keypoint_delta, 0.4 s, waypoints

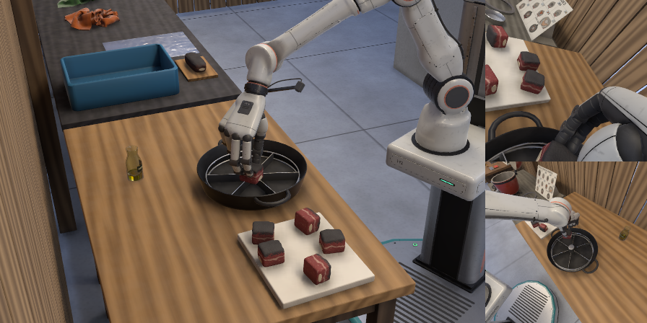R 0 928 1509, 1 100 0, -48 1 -88, 35, tips 21 39 176, 34 95 178, 9 95 178, -14 61 80, -31 59 73. Camera 1042, -1 52 85, 100 2 0

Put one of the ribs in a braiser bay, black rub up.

R500517500493499489507499513t500503500i500498500m500497499r500498507l501498506
